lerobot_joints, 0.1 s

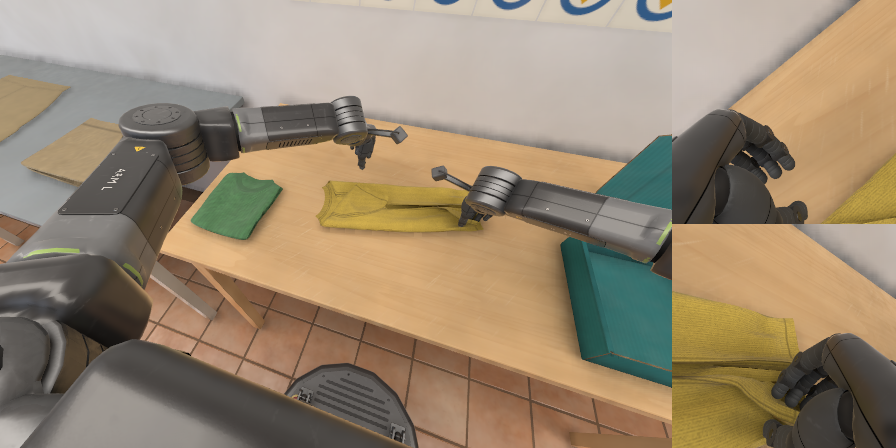R joints 86 30 -106 88 -134 68 -87, 581 -150 24, -1 0 -100, 95 -32 -1, 19, tips 15 30 124, 21 64 125, 4 64 125, -13 65 122, -28 67 109. L joints 86 29 -94 78 48 -56 63, 650 137 88, 9 -1 -100, -100 1 -9, 30, tips 15 -25 124, 21 -69 125, 4 -69 125, -13 -70 122, -28 -72 109. Torso joints 282. Base. Head 18 51. Camera 89 24 563, 56 20 -81, 32 -95 -2
{"right_j1.pos": 86.2, "right_j2.pos": 29.6, "right_j3.pos": -105.7, "right_j4.pos": 87.8, "right_j5.pos": -134.4, "right_j6.pos": 68.1, "right_j7.pos": -87.0, "right_grip.pos": 20, "right_thumb_x.pos": 14.7, "right_thumb_y.pos": 29.8, "right_thumb_z.pos": 124.2, "right_index_x.pos": 21.1, "right_index_y.pos": 63.7, "right_index_z.pos": 124.9, "right_middle_x.pos": 4.0, "right_middle_y.pos": 64.1, "right_middle_z.pos": 125.0, "right_ring_x.pos": -12.6, "right_ring_y.pos": 64.9, "right_ring_z.pos": 121.8, "right_little_x.pos": -27.7, "right_little_y.pos": 67.2, "right_little_z.pos": 109.1, "left_j1.pos": 85.7, "left_j2.pos": 29.4, "left_j3.pos": -94.4, "left_j4.pos": 78.1, "left_j5.pos": 48.3, "left_j6.pos": -56.3, "left_j7.pos": 63.2, "left_grip.pos": 31, "left_thumb_x.pos": 15.1, "left_thumb_y.pos": -24.6, "left_thumb_z.pos": 124.2, "left_index_x.pos": 21.0, "left_index_y.pos": -68.9, "left_index_z.pos": 125.4, "left_middle_x.pos": 3.9, "left_middle_y.pos": -69.4, "left_middle_z.pos": 125.3, "left_ring_x.pos": -12.5, "left_ring_y.pos": -69.6, "left_ring_z.pos": 121.6, "left_little_x.pos": -27.7, "left_little_y.pos": -71.7, "left_little_z.pos": 109.3, "t1.pos": 281.9, "forward.pos": 0.0, "left.pos": 0.0, "turn_left.pos": 0.0, "pan.pos": 18.5, "tilt.pos": 50.9}

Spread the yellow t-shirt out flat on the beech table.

{"right_j1.pos": 85.9, "right_j2.pos": 29.5, "right_j3.pos": -105.9, "right_j4.pos": 87.9, "right_j5.pos": -135.3, "right_j6.pos": 68.1, "right_j7.pos": -86.1, "right_grip.pos": 20, "right_thumb_x.pos": 14.5, "right_thumb_y.pos": 29.7, "right_thumb_z.pos": 124.5, "right_index_x.pos": 20.6, "right_index_y.pos": 64.0, "right_index_z.pos": 125.1, "right_middle_x.pos": 4.0, "right_middle_y.pos": 63.3, "right_middle_z.pos": 124.7, "right_ring_x.pos": -12.6, "right_ring_y.pos": 64.9, "right_ring_z.pos": 121.9, "right_little_x.pos": -27.7, "right_little_y.pos": 67.1, "right_little_z.pos": 109.1, "left_j1.pos": 85.7, "left_j2.pos": 29.4, "left_j3.pos": -94.4, "left_j4.pos": 78.1, "left_j5.pos": 48.3, "left_j6.pos": -56.3, "left_j7.pos": 63.2, "left_grip.pos": 31, "left_thumb_x.pos": 15.0, "left_thumb_y.pos": -24.0, "left_thumb_z.pos": 124.5, "left_index_x.pos": 21.1, "left_index_y.pos": -69.5, "left_index_z.pos": 125.5, "left_middle_x.pos": 3.8, "left_middle_y.pos": -69.3, "left_middle_z.pos": 125.4, "left_ring_x.pos": -12.6, "left_ring_y.pos": -69.6, "left_ring_z.pos": 121.5, "left_little_x.pos": -27.7, "left_little_y.pos": -71.7, "left_little_z.pos": 109.4, "t1.pos": 281.9, "forward.pos": 0.0, "left.pos": -0.1, "turn_left.pos": 0.0, "pan.pos": 18.5, "tilt.pos": 50.9}
